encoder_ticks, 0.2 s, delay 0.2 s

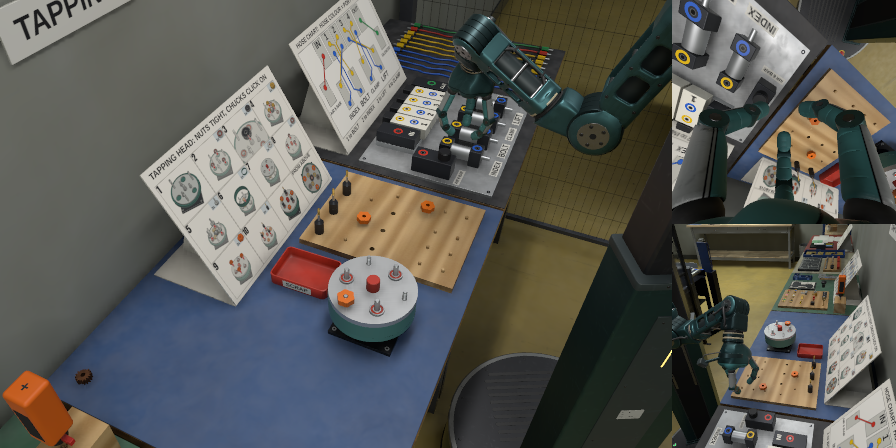R joints -61 12 111 -42 -110 -117, 313 274 151, -1 0 -100, -93 37 1, 41, tips 0 -29 152, 25 14 153, -25 14 152. Torso joints 827. Base. Camera -733 585 846, 73 -2 -68, -4 -100 -1
1356,2181,3309,1566,795,715,41,0,-29,152,25,14,153,-25,14,152,827,0,0,2048

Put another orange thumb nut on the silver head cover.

1357,2181,3309,1566,795,714,41,0,-29,152,25,14,153,-25,14,152,827,0,0,2183
